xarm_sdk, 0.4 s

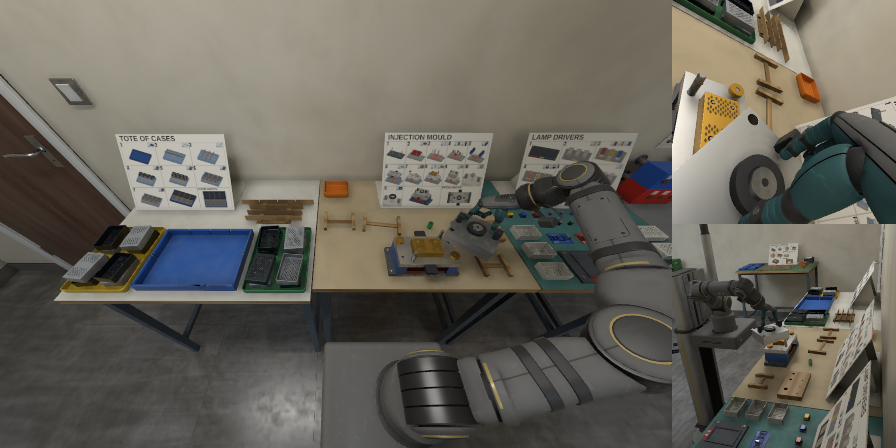R 441 -247 208, -1 0 -100, 64 77 0, 39, tips 14 4 107, 13 76 107, 5 36 63. Base. Head 0 48. Camera 19 157 675, 67 0 -74, 0 -100 0
arm.set_servo_cartesian([440.9, -246.9, 208.1, -179.7, -0.2, 140.5])
arm.set_gripper_position(415)
arm.move_thumb(14.5, 4.2, 106.7)
arm.move_index(13.3, 76.0, 107.1)
arm.move_middle(5.0, 36.4, 62.6)
base.move(0.0, 0.0, 0.0)
head.move(0.0, 48.0)

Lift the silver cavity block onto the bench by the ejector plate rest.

arm.set_servo_cartesian([436.9, -294.5, 214.4, -179.8, -0.3, 122.9])
arm.set_gripper_position(850)
arm.move_thumb(14.3, -34.7, 88.7)
arm.move_index(12.4, 116.9, 83.1)
arm.move_middle(5.0, 36.4, 62.7)
base.move(0.0, 0.2, 0.0)
head.move(0.1, 48.1)
